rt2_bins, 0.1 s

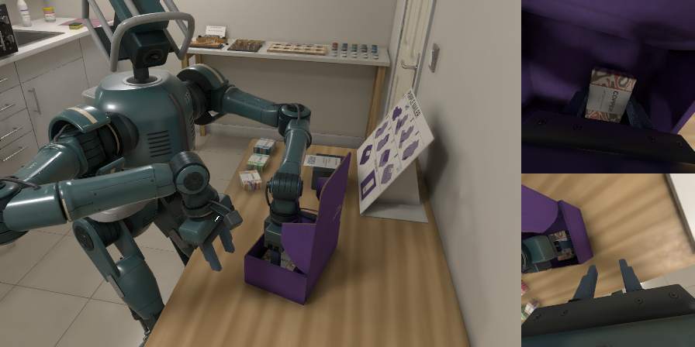R 434 -222 147, 17 19 -97, 5 -98 -18, 40. L 483 -51 29, 0 -1 -100, 6 -100 1, 62. Base. Camera 822 -729 706, -44 74 -50, 85 52 1

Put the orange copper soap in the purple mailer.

0 128 128 128 128 128 128 162 128 128 127 128 128 128 129 128 128 128
